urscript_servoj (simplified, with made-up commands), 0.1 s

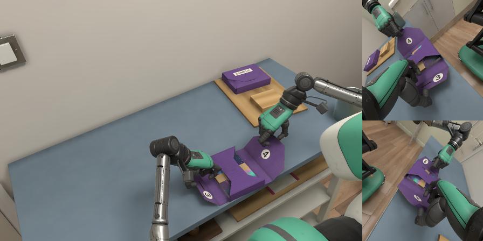R joints 67 46 -53 99 95 -80 -46, 485 -113 71, 0 -3 -100, 0 100 -3, 20, tips 16 22 106, 17 70 108, 6 44 74, -10 40 66, -22 39 59. L joints 45 36 -28 97 79 -93 -53, 485 148 27, 0 3 -100, 0 100 3, 26, tips 19 -17 107, 17 -74 107, 6 -44 75, -10 -40 66, -22 -39 60. Torso joints 219. Base. Camera -66 415 822, 70 -28 -66, -43 -90 -8
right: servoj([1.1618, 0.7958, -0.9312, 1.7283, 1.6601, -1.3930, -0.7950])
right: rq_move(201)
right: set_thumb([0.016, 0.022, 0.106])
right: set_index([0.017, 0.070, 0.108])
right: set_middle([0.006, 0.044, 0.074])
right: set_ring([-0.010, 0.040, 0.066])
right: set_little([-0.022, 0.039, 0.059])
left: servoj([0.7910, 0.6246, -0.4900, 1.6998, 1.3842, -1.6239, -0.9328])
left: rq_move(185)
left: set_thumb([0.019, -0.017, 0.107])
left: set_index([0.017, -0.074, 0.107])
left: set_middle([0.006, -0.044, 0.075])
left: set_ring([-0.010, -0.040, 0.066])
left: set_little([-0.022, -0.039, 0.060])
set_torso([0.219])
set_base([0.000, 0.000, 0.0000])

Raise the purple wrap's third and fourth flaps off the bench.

right: servoj([1.2214, 0.7213, -0.9644, 1.7169, 1.6161, -1.4330, -0.7147])
right: rq_move(212)
right: set_thumb([0.016, 0.026, 0.105])
right: set_index([0.017, 0.070, 0.107])
right: set_ring([-0.009, 0.040, 0.066])
right: set_little([-0.021, 0.039, 0.060])
left: servoj([0.8314, 0.5970, -0.5280, 1.7006, 1.3533, -1.6437, -0.8913])
left: rq_move(202)
left: set_thumb([0.018, -0.024, 0.104])
left: set_index([0.016, -0.073, 0.107])
set_base([0.000, 0.000, -0.0001])
